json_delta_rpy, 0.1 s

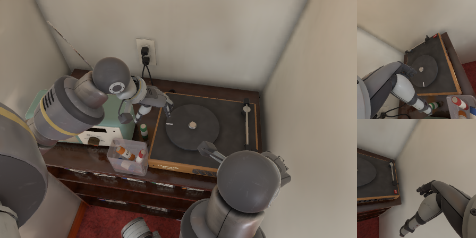R 430 37 292, 0 0 -100, 100 0 0, 81, tips 13 -10 103, 18 89 104, 3 90 105, -11 90 102, -24 88 86. L 368 327 223, -10 13 -99, -96 25 13, 80, tips 12 7 104, 18 -85 106, 3 -85 105, -11 -86 102, -23 -85 87. Camera 204 1 741, 35 44 -83, 81 -59 2

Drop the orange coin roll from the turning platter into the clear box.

{"done": true}
